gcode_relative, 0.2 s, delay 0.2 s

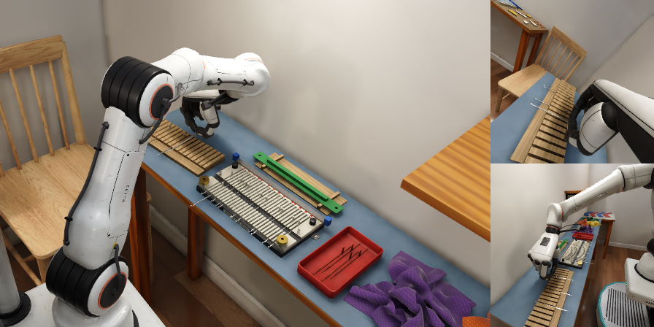R 549 336 58, -1 8 -100, -6 99 8, 0, tips 24 57 154, 27 75 156, 9 64 89, -14 60 80, -31 59 72. Base. Camera -182 -648 936, 53 57 -62, 77 -63 8

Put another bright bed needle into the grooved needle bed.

G91 G1 X-1.3 Y-31.8 Z1.0 A0.1 B0.5 C-1.0 S0.0
